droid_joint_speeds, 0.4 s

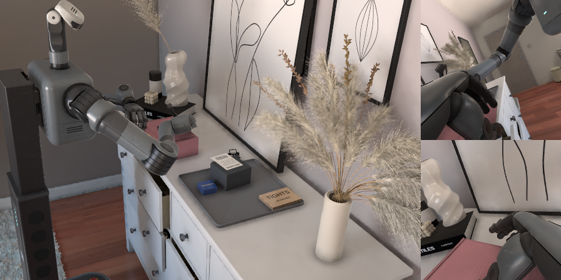R joints 35 56 -58 117 40 -20 85, 573 18 1061, -12 82 -56, 98 17 3, 95, tips 17 -7 123, 29 104 124, 6 105 125, -18 105 121. L joints 8 58 -34 118 -58 52 112, 371 28 1071, -21 -58 -79, -13 82 -56, 26, tips 17 -25 123, 25 -68 125, 6 -68 125, -14 -68 121. Torso joints 773. Base. Camera -302 -1630 1922, 48 75 -45, 85 -53 3

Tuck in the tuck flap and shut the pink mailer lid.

[-0.08, 0.03, 0.05, 0.11, -0.05, -0.10, 0.11, 0.02, 0.000, 0.000, 0.000, 0.000, 0.000, 0.000, 0.000, 0.000, 0.000, 0.000, 0.000, 0.000, -0.09, 0.03, 0.00, 0.05, 0.00, 0.02, -0.07, 0.84, 0.000, -0.012, 0.000, 0.000, 0.012, -0.001, 0.000, 0.017, 0.000, 0.001, 0.009, 0.000, 0.000, 0.000, 0.000, 0.000]
